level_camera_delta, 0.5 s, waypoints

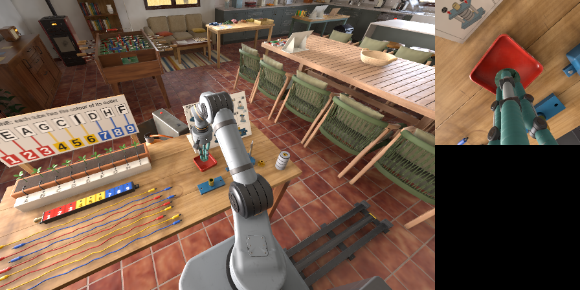R -75 737 660, 0 100 0, 90 0 44, 18. Camera 807, 0 70 71, 100 0 0

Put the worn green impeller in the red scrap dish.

R503517502500500500492
